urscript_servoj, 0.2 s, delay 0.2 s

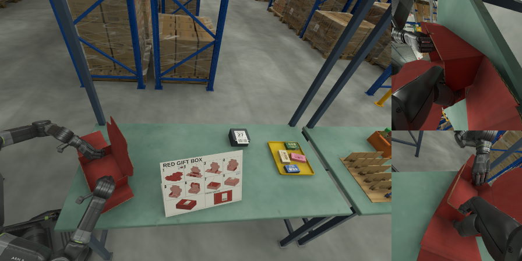R joints 65 44 -36 97 94 -92 -47, 493 -196 34, 3 0 -100, 1 100 0, 0, tips 15 44 122, 20 55 124, 5 56 125, -12 51 121, -27 53 109. L joints 66 34 -55 117 48 -68 -40, 542 54 37, 72 8 -69, 1 99 13, 0, tips 15 -40 123, 21 -53 126, 3 -51 123, -12 -49 120, -24 -48 108. Torso joints 174. Base. Camera 539 -803 1014, 45 54 -71, 82 -56 9
servoj([1.1263, 0.7652, -0.6324, 1.6932, 1.6421, -1.6120, -0.8205]) # right
rq_move(255) # right
set_thumb([0.015, 0.044, 0.122]) # right
set_index([0.020, 0.055, 0.124]) # right
set_middle([0.005, 0.056, 0.125]) # right
set_ring([-0.012, 0.051, 0.121]) # right
set_little([-0.027, 0.053, 0.109]) # right
servoj([1.1577, 0.6004, -0.9530, 2.0419, 0.8429, -1.1869, -0.7000]) # left
rq_move(255) # left
set_thumb([0.015, -0.040, 0.123]) # left
set_index([0.021, -0.053, 0.126]) # left
set_middle([0.003, -0.051, 0.123]) # left
set_ring([-0.012, -0.049, 0.120]) # left
set_little([-0.024, -0.048, 0.108]) # left
set_torso([0.174])
set_base([0.000, 0.000, 0.0000])

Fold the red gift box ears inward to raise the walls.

servoj([1.1148, 0.7692, -0.6346, 1.6969, 1.6299, -1.6017, -0.8295]) # right
set_thumb([0.020, 0.072, 0.105]) # right
set_index([0.020, 0.037, 0.116]) # right
set_middle([0.004, 0.044, 0.119]) # right
set_ring([-0.012, 0.049, 0.120]) # right
set_little([-0.027, 0.054, 0.109]) # right
servoj([1.1096, 0.6105, -0.9858, 2.0588, 0.7655, -1.1591, -0.7006]) # left
set_thumb([0.021, -0.077, 0.101]) # left
set_index([0.019, -0.025, 0.112]) # left
set_middle([0.004, -0.044, 0.120]) # left
set_ring([-0.011, -0.047, 0.119]) # left
set_little([-0.026, -0.050, 0.108]) # left
